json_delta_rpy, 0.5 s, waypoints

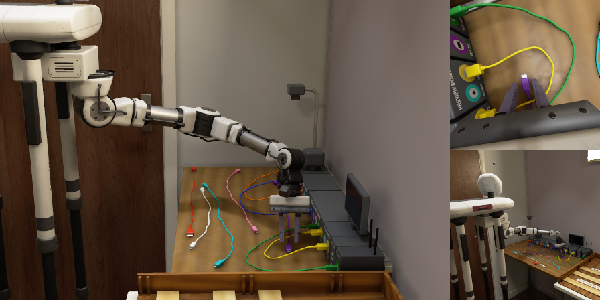R 810 -210 38, -2 -35 -94, -100 7 0, 29. Base. Camera 590 -1668 728, 2 96 -28, 100 -2 1

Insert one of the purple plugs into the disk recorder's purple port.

{"arm": {"position": {"x": 0.1, "y": -0.1, "z": -26.1}, "rotation": {"roll": 0.0, "pitch": 0.0, "yaw": -1.0}}}
